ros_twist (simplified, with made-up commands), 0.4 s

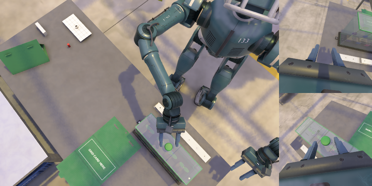R 653 13 224, 60 37 -71, 54 -84 1, 56. L 594 329 167, 68 -20 -70, -28 -96 1, 42. Base. Camera 778 -52 1160, -25 -16 -95, -53 85 0

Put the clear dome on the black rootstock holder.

right_twist: {linear: {x: -0.090, y: -0.057, z: 0.129}, angular: {x: -0.01, y: 0.01, z: 0.00}}
right_gripper: {position: 0.056}
left_twist: {linear: {x: 0.000, y: 0.000, z: 0.000}, angular: {x: 0.00, y: 0.00, z: 0.00}}
left_gripper: {position: 0.042}
cmd_vel: {linear: {x: 0.000, y: 0.000}, angular: {z: 0.000}}
